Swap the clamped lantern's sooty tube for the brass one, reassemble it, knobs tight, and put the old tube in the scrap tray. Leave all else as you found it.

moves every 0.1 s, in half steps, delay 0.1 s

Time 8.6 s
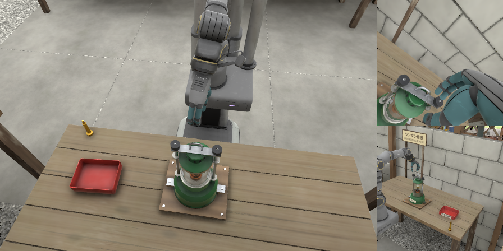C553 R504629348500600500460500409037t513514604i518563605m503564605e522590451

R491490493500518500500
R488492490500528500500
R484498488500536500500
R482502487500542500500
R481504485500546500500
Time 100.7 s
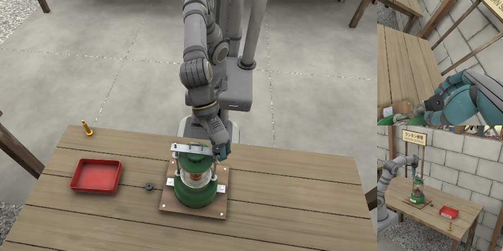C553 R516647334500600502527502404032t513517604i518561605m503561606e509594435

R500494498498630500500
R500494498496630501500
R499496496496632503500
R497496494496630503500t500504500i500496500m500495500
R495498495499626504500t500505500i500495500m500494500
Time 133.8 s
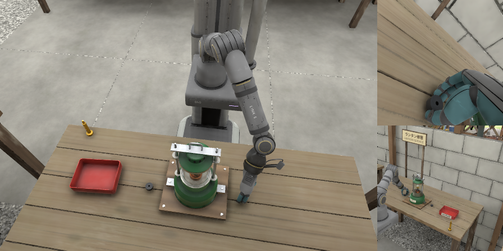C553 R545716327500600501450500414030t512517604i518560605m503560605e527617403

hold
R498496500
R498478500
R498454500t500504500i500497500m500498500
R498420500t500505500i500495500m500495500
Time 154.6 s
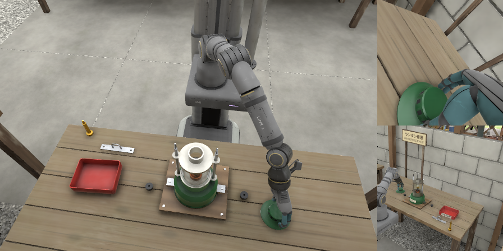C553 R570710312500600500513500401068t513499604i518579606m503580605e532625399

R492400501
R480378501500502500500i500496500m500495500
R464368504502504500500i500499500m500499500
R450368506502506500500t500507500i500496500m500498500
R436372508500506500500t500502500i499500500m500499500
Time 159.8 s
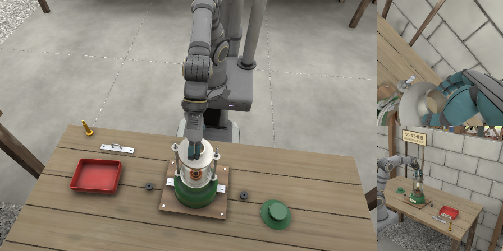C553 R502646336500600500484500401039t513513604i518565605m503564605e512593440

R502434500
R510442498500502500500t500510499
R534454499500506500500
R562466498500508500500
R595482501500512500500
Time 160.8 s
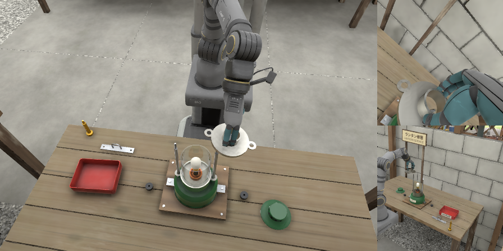C553 R530636337500600500471500404039t513513604i518565605m503564605e519592440

R606580528500514498500
R594592528500514498500e507506479
R581602528500512498500
R571610527500510500500
R561616525500508500500
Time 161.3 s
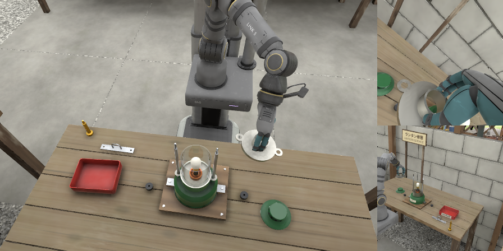C553 R551655343500600500462500408039t513513604i518565605m503564605e522593435

R552622522500508500500
R542626520500506498500
R533630517500506498500
R525632514
R518634511e517544430
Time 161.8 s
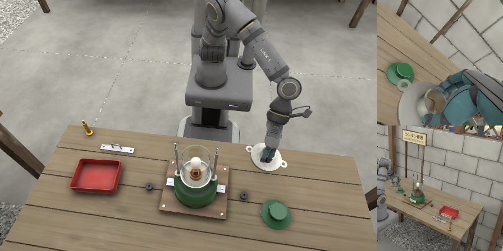C553 R561682347500600500457500410039t513513604i518565605m503564605e525599423

R511630508500502500500
R507620505
R503598504
R500572502
R498546500
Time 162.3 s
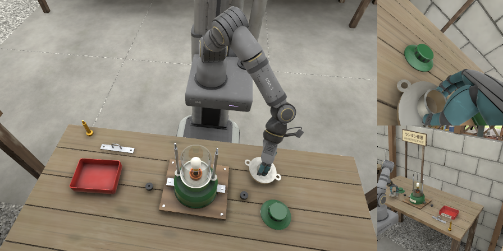C553 R563707349500600500456500410039t513513604i518565605m503564605e529608411

R498528500
R498514500
hold
R498502500
hold
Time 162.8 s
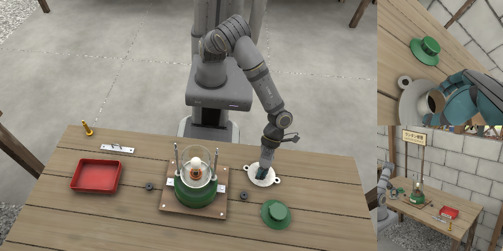C553 R563712349500600500456500410039t513513605i518565605m503564605e530610410

hold
R498502500t501505500i500496500m500499500
Rt501500500i500499500m500499500
Rt500499500i500501500m500501500
Rt500499500i500502500m500502500
Rt500498500i500503500m500503500
Rt500497500i500503500m500504500
Rt500493500i500506500m500508500
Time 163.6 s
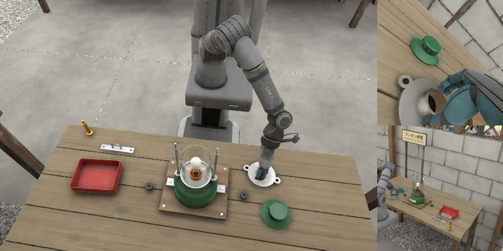C553 R563713349500600500456500410045t513510605i518569605m503567605e530610409

Rt500494500
Rt500496500
hold
R498488500
R498466500
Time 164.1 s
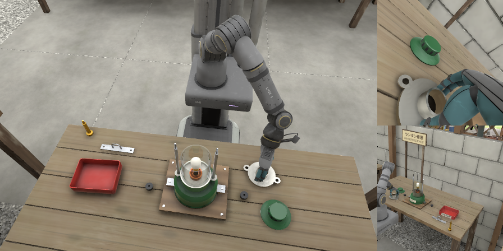C553 R563712349500600500456500410056t513505605i518573605m503573605e530610410

R498436498t500494500i500506500m500506500
R496404499t500489500i500512500m500512500
R491382495t500485498i500516498m500516500
R485368492500498500500t500483495i500516495m500518497
R474366488500496502500t500483492i500516491m500518492
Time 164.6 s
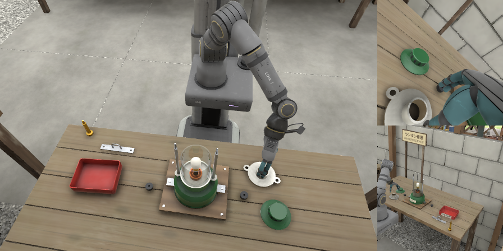C553 R562693348500600500456500410081t513490603i518589604m503590605e526601419

R465366485501494504500t498487493m500512493
R454370481503492504500
R444376477503492504500t501497498
R433382472503490506500
R423388472501488506500
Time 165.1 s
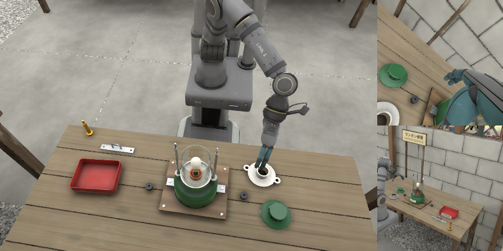C553 R553666344497600501461500408081t512478597i518601596m503601598e522594432

R412396471501488508500
R402406471501486508500
R392418473501484508500
R383430476501484508500
R375446479502482510500
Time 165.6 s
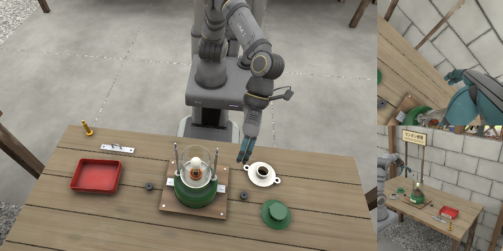C553 R532646338492600501471499404081t513477597i518601596m503602598e519592439

R370466484502482510500
R375492490502482510500e475500506
R386520496502486510500
R409550500501488508500
R435576500501492506500
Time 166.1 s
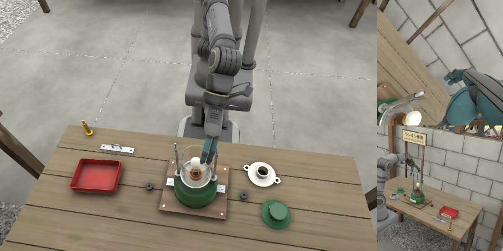C553 R507646336485599501482498402081t513477597i518601596m503602598e515592440

R460592500
R480594501
R494580501500498500500
R500558500
R500536500
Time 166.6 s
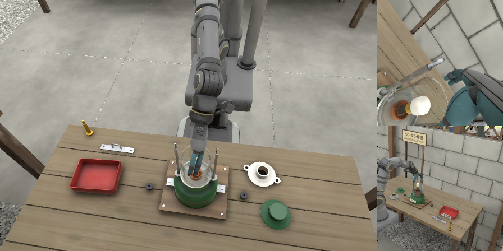C553 R502663336484599501485498401081t513477597i518601596m503602598e512593437

hold
hold
hold
R500500500t500505502i500498502m500496503
Rt500505503
Ri500497503m500495504
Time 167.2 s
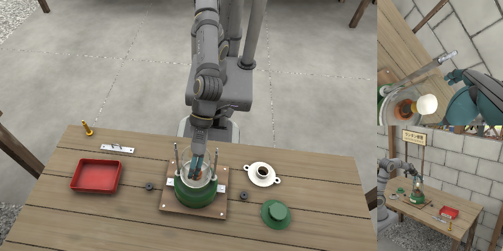C553 R502665336484599501485498401081t513479597i518600597m503600599e512594436

Ri500496503m500495503
Rt500502501i500495503m500495503
Ri500493504m500494503
Rt500502501i500494504m500495503
Ri500498501m500495502
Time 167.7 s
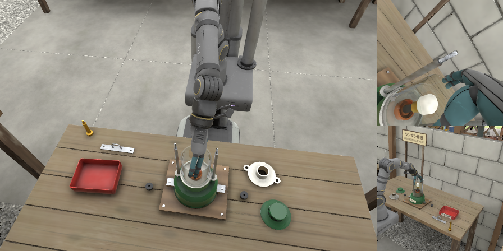C553 R502665336484599501485498401081t513484600i518594602m503592604e512594436

Rt500503501i500500499m500495500
Rt500501501m500495500
Rt500498499m500495500
Rm500494500
Rt500506502i500493503m500499500
Rt500512504i499489504m500497501
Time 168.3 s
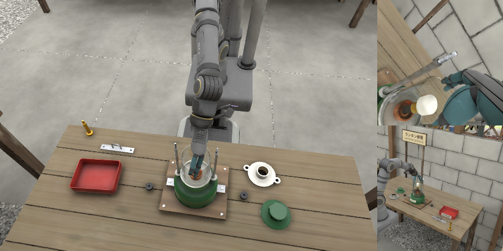C553 R502665336484599500485498401081t513483600i518593603m503585605e512594436

Rt500518505i499486504m500495501
Rm500492501
hold
Rt499514503
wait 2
R498490500
R498476500
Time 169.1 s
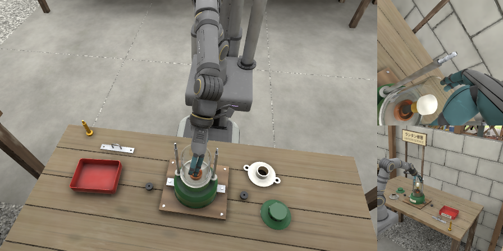C553 R502665336484599501485499401081t513487602i518590604m503586605e512594436

R498456500
R500438498
R498424498
R500416498
R500410500
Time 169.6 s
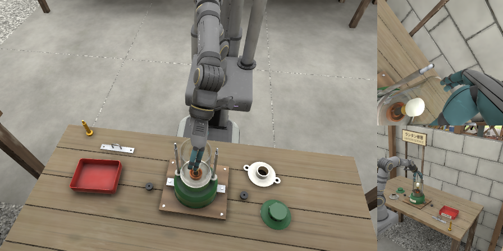C553 R502653336484599501485498401081t513487602i518590604m503586605e513592439

R500410500
R498410500
R498410500t498513502m501491500
R500410500
R500410500
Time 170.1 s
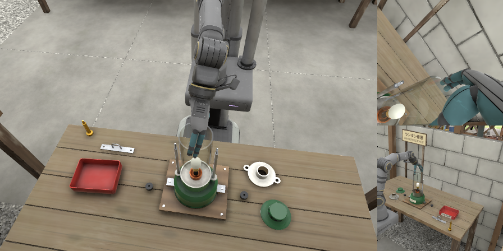C553 R502634336484599501485498401081t513488602i518590604m503586605e514592440

R500412500
R498412498i500487504
R493420497500502500500
R485430492
R462448480500508500500
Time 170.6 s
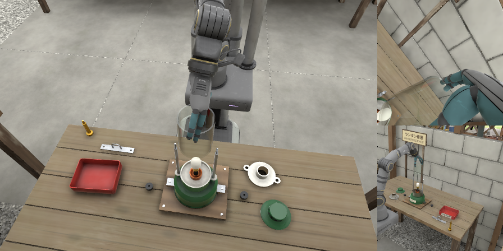C553 R501616336484599501484498401081t513487602i519591604m503585605e512593436

R436466466500512500500
R406496454500518500500e456542428
R387522449500522500500
R379546450500524500500t499512503m500492501
R382562456500522500500
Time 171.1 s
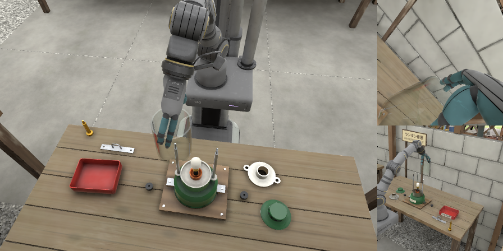C553 R483616327485599503472499404081t513487601i519590604m503585605e504602422

R387578465498520502500
R394588472498518502500
R403600479498516502500t500514503i498489503
R412608482500514500500
R421616486500512500500
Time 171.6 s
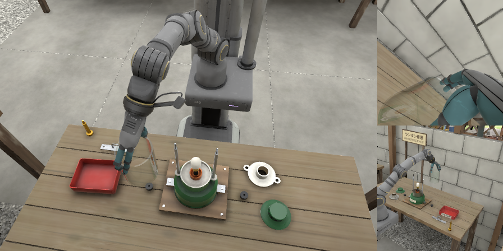C553 R461635320485599505460498409081t513486602i518590604m503585606e497610416

R431622489500510500500
R442628493500510500500
R453632495500508500500
R461634498500506500500
R469636499500504500500e476528492
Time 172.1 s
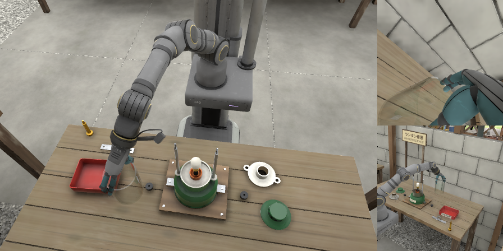C553 R448663319486599506453499411081t513486601i518590604m503585606e491615414

R480634499e478532487
R488628500500502500500
R494606501
R498578500
R500550500
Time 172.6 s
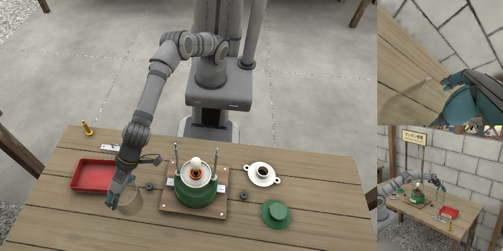C553 R445687318486599507452499412081t513486601i518590604m503585606e488620412

R500532500
hold
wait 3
R500500500t499506502i500494502m500496500
Rt501500500i500501500m500499500
Rt500499499m500501500
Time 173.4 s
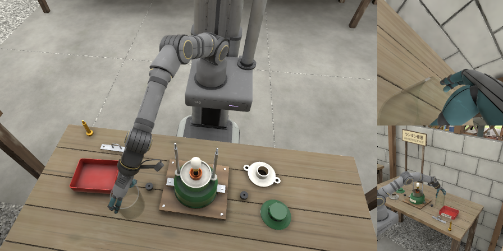C553 R445693318486599506452499412081t513485601i518590604m503584606e488623410

Rt500500499i500502499m500502500
Rt499499499i500502499m500503500
R500498502t500498499i500503498m500504500
Rt501493496i500511493m500513494
Rt503490493i500514490m500514492
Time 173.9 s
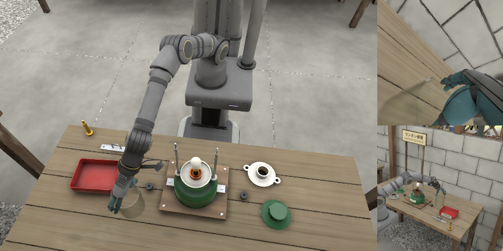C553 R445693318486599506452499412081t514481599i518593603m503591605e488622410

Rt501491492i500510493
Rt498498498i500503497
Rt497504502m501502499
Rt498504503
Rt499503502i500499500
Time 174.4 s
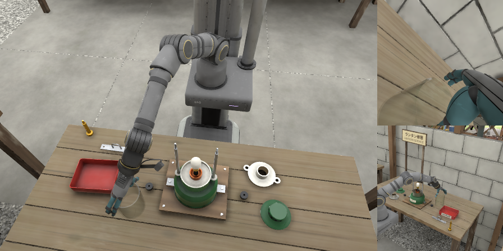C553 R445693318486599506452499412081t513476596i518602597m504602598e488622410

hold
R500488500
R500468500
R500438500t500504503i500495504m500494504
R504408499t500510506i500490507m500488507
R514386502500498498500t500511506i500488507m500487506
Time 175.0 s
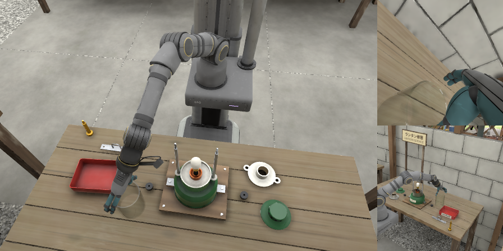C553 R446684318486599506452499412081t513480599i518598600m504597602e488620412

R529376503498496498500t500510505i500486506m500487504
R547376505499492496500t500508503i500486503m500488501
R562382508499490496500t500511502m500489500
R575390510499488494500t500511501i500490500m500488500
R585398515499486494500t500507500i500489499m500488500
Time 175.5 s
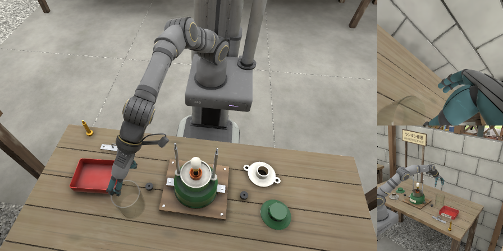C553 R456659320487599505457499410069t512497604i518578606m504578605e493610417

R594406519499484492500t500508500i500489500m500490500e524456539
R601414524499482492500t500511500i500495500m500495500
R606426530499482492500t500504500m500499500
R613440535498480490500t500507500i500496500m500498500
R614460541498480490500t500503500i500498500
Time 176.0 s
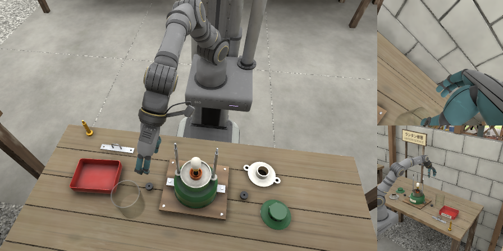C553 R477642325492600502469499405050t512507604i518569605m504569605e500601427

R610482543498480490500m500499500
R600512545498480490500t501507500i500496500m500497500
R586542541501482492500t500502500i500501500m499500500
R564574534501486492500i500501500
R547600525501490494500m500501500
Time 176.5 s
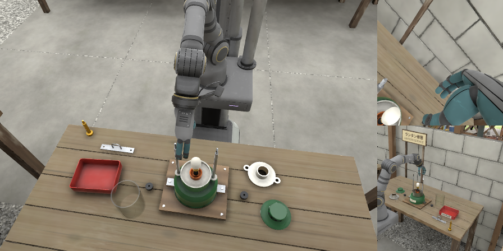C553 R498645334498600500482500402042t513512604i518567605m503567605e508594438

R529616516
R514620510
R505610505
R500598502
R500576500
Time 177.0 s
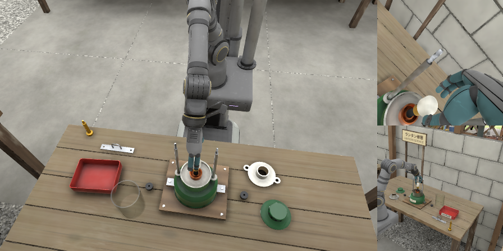C553 R502667336500600500484500401043t513511604i518567605m504567605e508594437

R500556500
R500534500
hold
hold
hold
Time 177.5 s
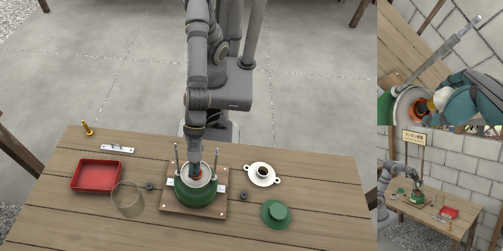C553 R502676336500600500484500401043t513511604i518567605m504567605e506596433

Rt500505500i500495500m500495500
hold
Rt500505500i500495500m500495500
Rt500504500i500495500m500495500
Rt500504500i500495500m500495500
Rt500504500i500495500m500495500
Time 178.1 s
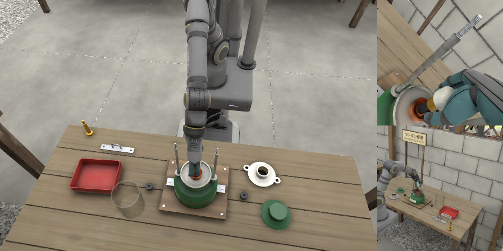C553 R502676336500600500484500401033t513516604i518562605m504562605e506596433

Rt500504500i500495500m500495500
Rt500504500i500495500m500495500
Rt500504500i500495500m500495500
Rt500505500i500494500m500495500
Rt500505500i500494500m500495500
